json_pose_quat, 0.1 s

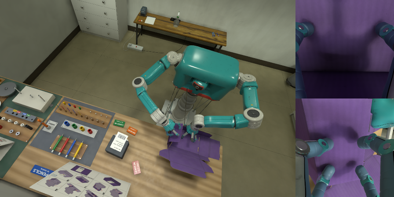R 508 -71 110, -5 70 -71, 66 56 50, 47, tips 0 -29 123, 31 0 123, 0 32 123, -30 0 123. L 448 39 12, 6 1 -100, 76 -65 4, 104, tips 0 59 123, 59 0 124, 0 -59 123, -58 0 123. Base. Camera 920 -202 1077, -51 -12 -85, -36 93 8
{"right": {"position": [0.508, -0.071, 0.110], "rotation": [0.157, -0.319, -0.868, -0.347], "gripper": 0.047, "thumb": [0.000, -0.029, 0.123], "index": [0.031, 0.000, 0.123], "middle": [0.000, 0.032, 0.123], "ring": [-0.030, 0.000, 0.123]}, "left": {"position": [0.448, 0.039, 0.012], "rotation": [0.006, 0.906, 0.421, 0.031], "gripper": 0.104, "thumb": [0.000, 0.059, 0.123], "index": [0.059, 0.000, 0.124], "middle": [0.000, -0.059, 0.123], "ring": [-0.058, 0.000, 0.123]}, "base": [0.000, 0.000, 0.000]}

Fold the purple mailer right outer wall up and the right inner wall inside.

{"right": {"position": [0.511, -0.086, 0.090], "rotation": [0.148, -0.323, -0.878, -0.320], "gripper": 0.052, "thumb": [0.000, -0.033, 0.124], "index": [0.032, 0.000, 0.123], "ring": [-0.031, 0.000, 0.124]}, "left": {"position": [0.447, 0.041, -0.009], "rotation": [0.000, 0.909, 0.417, 0.000], "thumb": [0.000, 0.060, 0.123], "index": [0.047, 0.000, 0.126], "ring": [-0.058, 0.000, 0.122]}}
